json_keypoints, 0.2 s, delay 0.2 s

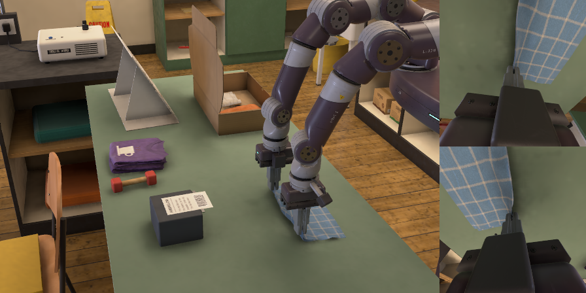R 492 -114 29, 0 -1 -100, 100 0 0, 2. L 492 94 29, 0 1 -100, -100 1 0, 2. Base. Camera 926 1085 815, -20 -86 -47, -97 23 -1
{"right": {"points": [491.3, -112.3, 148.9, 480.7, -113.6, 28.9, 502.7, -113.5, 29.0]}, "left": {"points": [491.3, 93.5, 149.0, 480.7, 94.5, 29.0, 502.8, 94.3, 29.1]}, "base": [0.0, 0.0, 0.000]}

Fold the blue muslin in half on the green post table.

{"right": {"points": [496.5, -112.1, 142.5, 491.3, -113.6, 22.2, 511.9, -113.5, 23.0]}, "left": {"points": [496.0, 92.9, 142.5, 490.4, 94.0, 22.2, 511.9, 93.8, 23.1]}, "base": [-0.2, 0.0, 0.000]}
